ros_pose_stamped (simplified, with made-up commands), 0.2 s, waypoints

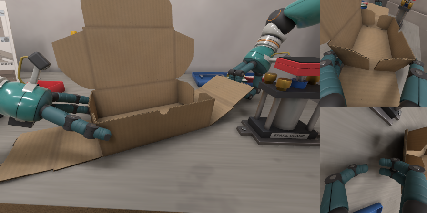R 492 -414 25, -11 55 -83, 4 84 55, 21, tips 0 -20 129, 12 19 131, -12 19 131. L 485 -25 41, -1 -90 -44, -98 -7 16, 126, tips 0 87 138, 12 -83 142, -12 -81 143. Base. Head -22 27. Camera 190 -35 200, 83 -34 -45, -38 -92 0
right_pose: {position: {x: 0.4915, y: -0.4136, z: 0.0246}, orientation: {x: -0.003, y: -0.956, z: -0.286, w: 0.060}}
right_gripper: {position: 0.0214}
right_thumb: {thumb_x: 0.0000, thumb_y: -0.0197, thumb_z: 0.1292}
right_index: {index_x: 0.0115, index_y: 0.0188, index_z: 0.1308}
right_middle: {middle_x: -0.0115, middle_y: 0.0189, middle_z: 0.1310}
left_pose: {position: {x: 0.4846, y: -0.0250, z: 0.0413}, orientation: {x: 0.649, y: -0.549, z: 0.335, w: 0.407}}
left_gripper: {position: 0.1261}
left_thumb: {thumb_x: 0.0000, thumb_y: 0.0874, thumb_z: 0.1383}
left_index: {index_x: 0.0115, index_y: -0.0834, index_z: 0.1415}
left_middle: {middle_x: -0.0115, middle_y: -0.0814, middle_z: 0.1429}
base: {forward: 0.0000, left: 0.0000, turn_left: 0.000}
head: {pan: -0.392, tilt: 0.464}

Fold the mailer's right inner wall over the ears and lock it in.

right_pose: {position: {x: 0.4906, y: -0.3921, z: 0.0382}, orientation: {x: -0.007, y: -0.939, z: -0.337, w: 0.067}}
right_gripper: {position: 0.0228}
right_thumb: {thumb_x: 0.0000, thumb_y: -0.0198, thumb_z: 0.1296}
right_index: {index_x: 0.0115, index_y: 0.0197, index_z: 0.1312}
right_middle: {middle_x: -0.0115, middle_y: 0.0187, middle_z: 0.1310}
left_pose: {position: {x: 0.4835, y: -0.0258, z: 0.0409}, orientation: {x: 0.651, y: -0.547, z: 0.335, w: 0.407}}
left_thumb: {thumb_x: 0.0000, thumb_y: 0.0837, thumb_z: 0.1409}
left_index: {index_x: 0.0115, index_y: -0.0799, index_z: 0.1433}
left_middle: {middle_x: -0.0115, middle_y: -0.0788, middle_z: 0.1442}
base: {forward: -0.0002, left: -0.0003, turn_left: -0.001}
head: {pan: -0.384, tilt: 0.467}
